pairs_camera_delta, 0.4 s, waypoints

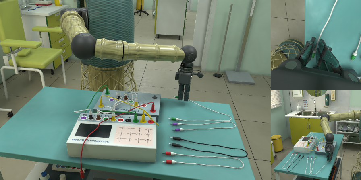R 252 34 1242, 1 88 47, -34 44 -83, 12. Camera 664, 2 -88 -48

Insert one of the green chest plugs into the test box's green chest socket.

position x=-19 y=-45 z=-31 rotation rx=-5.7 ry=+21.2 rz=+0.6 grip=-12
